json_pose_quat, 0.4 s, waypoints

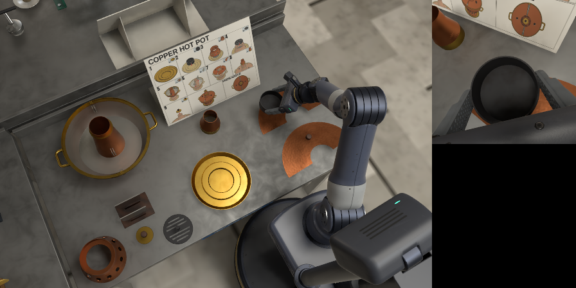R 545 -66 846, 46 44 -77, 69 -73 0, 87. Base. Camera 32 483 2195, 31 -19 -93, -46 -89 3
{"arm": {"position": [0.545, -0.066, 0.846], "rotation": [0.127, -0.874, -0.348, -0.314], "gripper": 0.087}, "base": [0.000, 0.000, 0.000]}

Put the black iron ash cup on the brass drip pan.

{"arm": {"position": [0.466, 0.063, 0.836], "rotation": [0.153, -0.844, -0.416, -0.303], "gripper": 0.077}}
